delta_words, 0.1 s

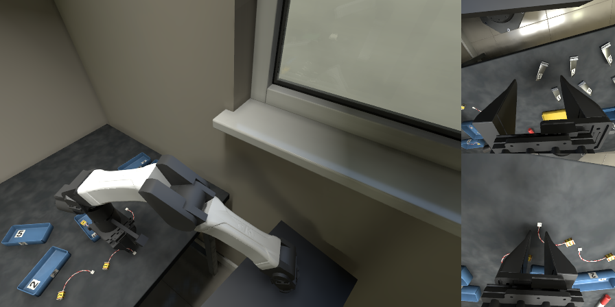R -291 663 295, 0 100 1, -55 1 -83, 24. L -460 581 -93, -1 100 2, -70 1 -72, 75. Camera 1510, 0 70 72, 100 0 0

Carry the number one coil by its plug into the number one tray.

R right 1 down 3 near 3 tipaway 0 L tipaway 0
